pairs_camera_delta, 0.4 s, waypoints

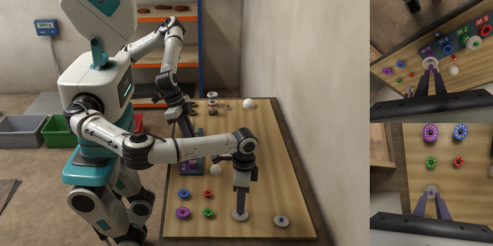R 183 270 1138, 4 85 53, 21 -52 83, 26. L 29 72 1306, 36 85 39, 37 -51 78, 16. Base. Camera 900, -4 -85 -53

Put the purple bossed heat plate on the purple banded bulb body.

R: position x=+0 y=+19 z=+12 | L: position x=+1 y=+23 z=+15 grip=-4 | base forward=+0 left=+0 turn_left=+0.0
